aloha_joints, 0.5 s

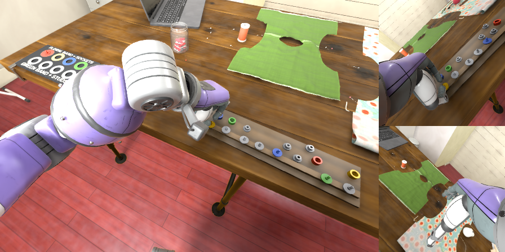R joints 151 69 -76 97 -92 96 -152, 500 -351 311, 0 0 -100, 100 0 0, 96, tips 15 -12 123, 21 106 124, 4 106 125, -13 107 122. L joints 75 31 -49 135 38 -92 37, 432 13 21, 6 -5 -100, -81 58 -7, 2, tips 17 -34 107, 18 -60 108, 7 -43 74, -10 -40 66. Torso joints 335. Base. Head 11 55. Camera 182 14 354, 56 11 -82, 20 -98 0
[1.311, 0.539, -0.852, 2.357, 0.663, -1.611, 0.639, 0.03, 0.017, -0.034, 0.107, 0.018, -0.060, 0.108, 0.007, -0.043, 0.074, -0.010, -0.040, 0.066, 2.636, 1.204, -1.327, 1.696, -1.612, 1.679, -2.658, 1.00, 0.015, -0.012, 0.123, 0.021, 0.106, 0.124, 0.004, 0.106, 0.125, -0.013, 0.107, 0.122, 0.335, 0.000, 0.000, 0.000, 0.199, 0.960]

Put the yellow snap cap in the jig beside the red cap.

[1.288, 0.547, -0.865, 2.353, 0.638, -1.587, 0.633, 0.03, 0.017, -0.034, 0.107, 0.018, -0.060, 0.108, 0.007, -0.043, 0.074, -0.010, -0.040, 0.065, 2.636, 1.204, -1.327, 1.696, -1.612, 1.679, -2.658, 1.00, 0.015, -0.012, 0.123, 0.021, 0.106, 0.124, 0.004, 0.106, 0.125, -0.013, 0.107, 0.122, 0.335, 0.000, 0.000, 0.000, 0.200, 0.960]
